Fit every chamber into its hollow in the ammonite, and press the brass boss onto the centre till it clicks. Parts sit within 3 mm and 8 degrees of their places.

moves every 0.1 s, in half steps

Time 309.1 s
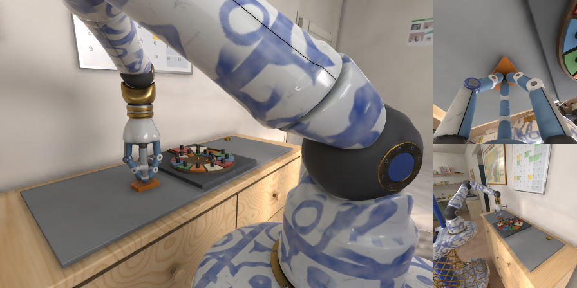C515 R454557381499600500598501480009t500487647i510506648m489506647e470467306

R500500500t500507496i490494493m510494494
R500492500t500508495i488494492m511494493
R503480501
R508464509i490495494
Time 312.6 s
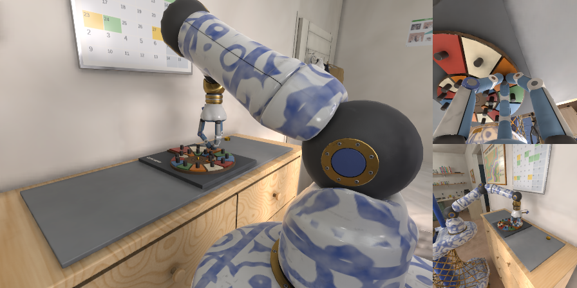C515 R497553440498600499599502486007t500488646i509505646m489506646e485476361

hold
hold
R500500500t500504498i495497497m505497497
R500502500t500499500i499500500m501500500
Ri501500500m499500500
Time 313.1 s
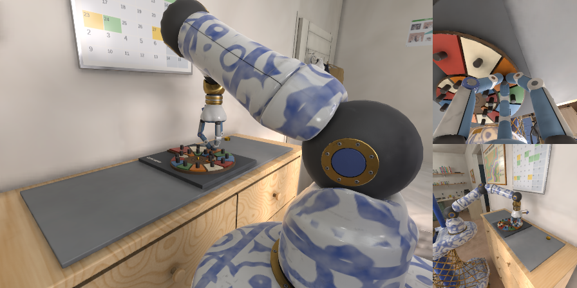C515 R497554440498600499599502486008t500487646i510505646m489506646e485476361

Rt500498500i501501500m499501500
Rt500498500i502501500m498501500
Rt500497500i502502500m498502500
Ri503502500m498502500
R502494499t500498500i504503500m497502500
R502478499t500497500i505503500m497502500
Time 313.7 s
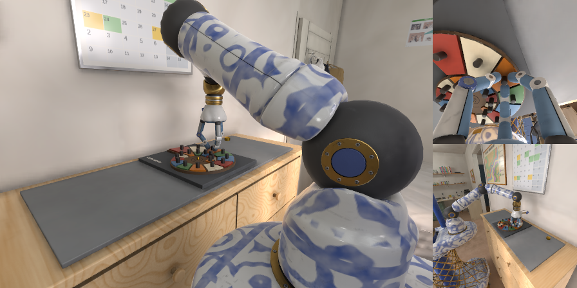C515 R497554440498600499599502486016t500483646i513508646m486508646e485476361

R500458500m497502500
R500438500e507484493
R500432500
R499444498
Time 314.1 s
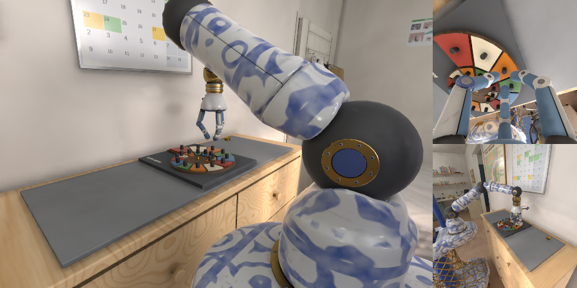C515 R497542440498600500599502487023t500481646i517510647m483510646e487472360

R500464500t500499501
R500482500
R500492500
hold
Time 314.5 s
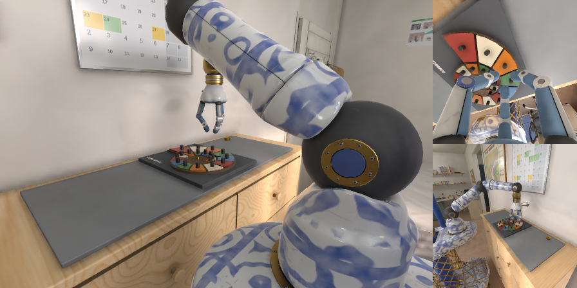C515 R497537440498600499599502487024t500480647i517510647m483510646e488471360

hold
hold
B500498500
B500491500
B500482500
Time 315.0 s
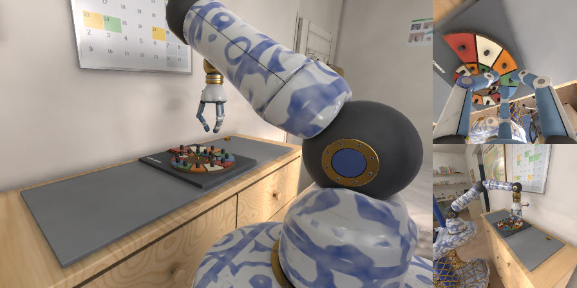C515 R498537440498600499599502487024t500480647i517510647m483510646e489471361

B499473500
B499465500
B499458500
B499452500
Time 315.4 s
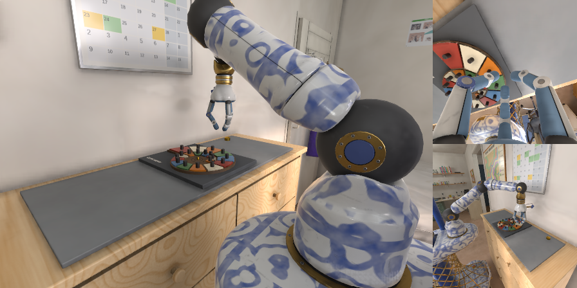C515 R507537451498600499599502487024t500480647i517510647m483510646e498471370

B499446500
B499444500
B499443500
B499442500
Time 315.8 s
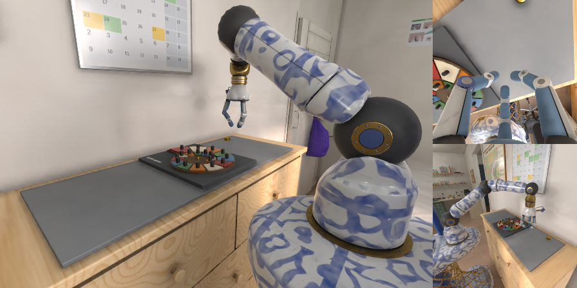C515 R522537467498600499599502487024t500480647i517510647m483510646e514471387

B499443500
B499446500
B499451500
B499457500
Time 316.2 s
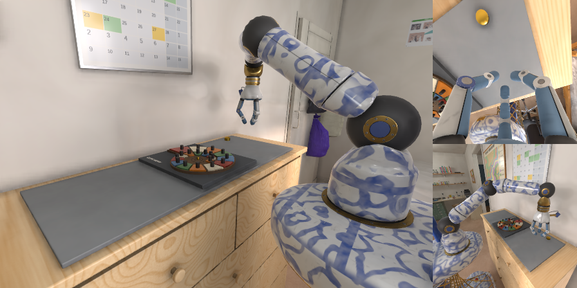C515 R538537484498600499599502487024t500480647i517510647m483510646e529471404

B499464500
B500472500
B500480500
B500490500
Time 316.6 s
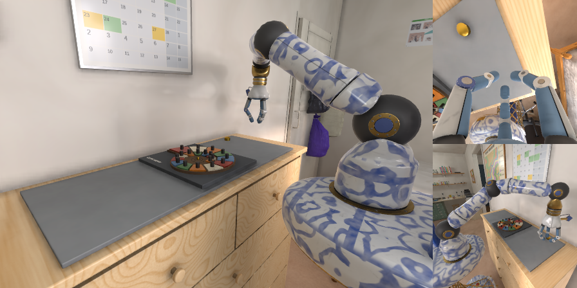C515 R546537493498600499599502487024t500480647i517510647m483510646e537471413

hold
hold
hold
hold
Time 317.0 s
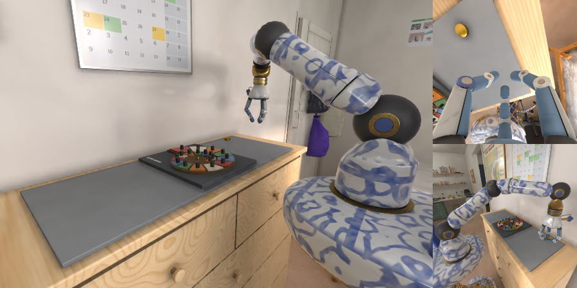C515 R547537494498600499599502487024t500480647i517510647m483510646e538471413

hold
hold
R496500501500492500500t500494500i505503500m495503500
R489502502500482500500t500491500i508504500m492504500
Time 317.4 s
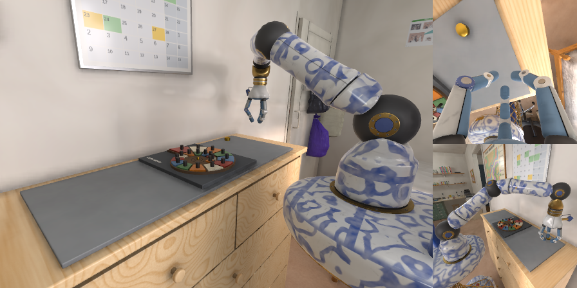C515 R546537494498600499599502488026t500479647i518510647m482510646e538471413

R482504505500466500500
R474508508500450500500
R463510510502432499500
R456512513502420499500i501501500m499501500
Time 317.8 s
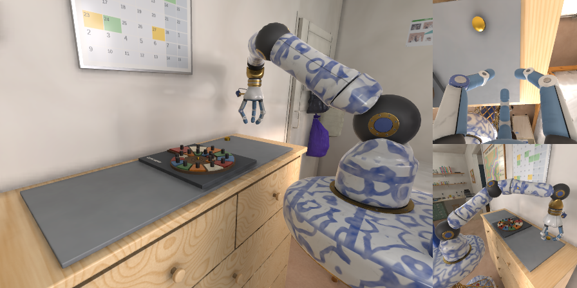C515 R540539495499600499596501529041t500471647i525514647m475514646e538471414

R453512512500414500500e499514510
R453512512500414500500e498516511
R453514512500414500500e501516512
R453512512501414502500e502514513
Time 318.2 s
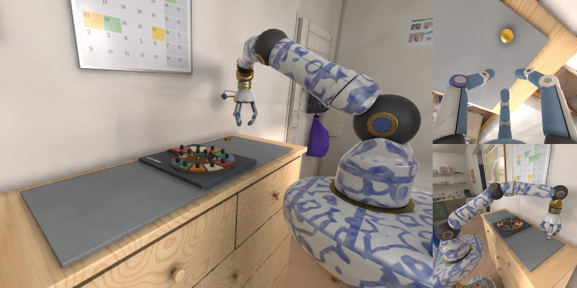C515 R531541498500600499567500575042t500471647i525515647m475515646e538474417

R455512511501414502500e502516513
R453512512501414502500
R453512512501414502500
R456512513501416502500
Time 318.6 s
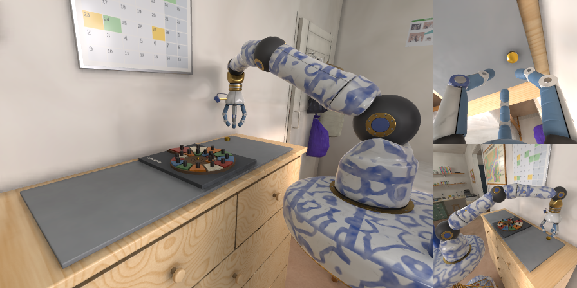C515 R520544500499600500503500600042t500471647i525515647m475515646e539478421

R462510508501430502500
R471508507501448502500
R482506505500468500500
R492506503500482500500
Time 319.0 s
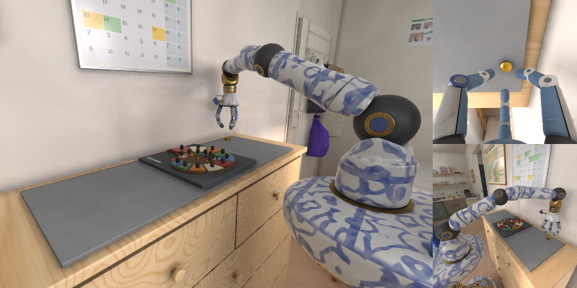C515 R515546502499600500470499595042t500471647i525515647m475515646e540482424

R496506501
R497506499
hold
R500502500
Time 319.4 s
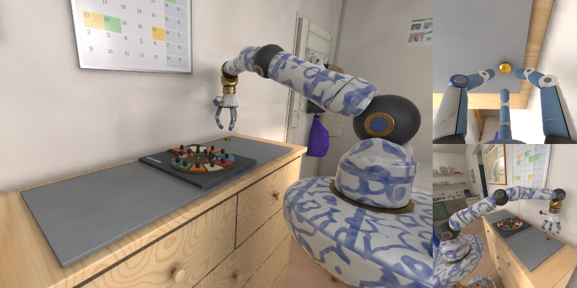C515 R514547502499600501468499595042t500471647i525515647m475515646e540483424

hold
hold
R500514500
R498530501
R498540501
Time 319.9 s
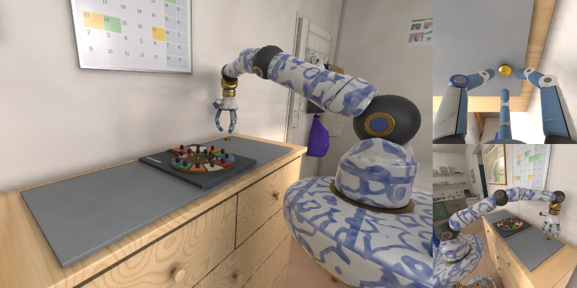C515 R514551502499600500468499595042t500471647i525515647m475515646e539484424

R498544501
R500538500
R500532500t500504500i498499500m502499500
R500520500t500506500i496497500m504498500
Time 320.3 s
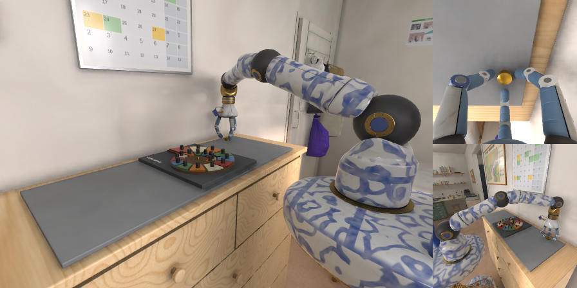C515 R514559502499600500468499595040t500473647i525514647m475514646e538486424

R500512500
Rt500506500i496497500m504498500
R500502500t500506500i495498500m504498500
Rt500506500i495498500m504498500
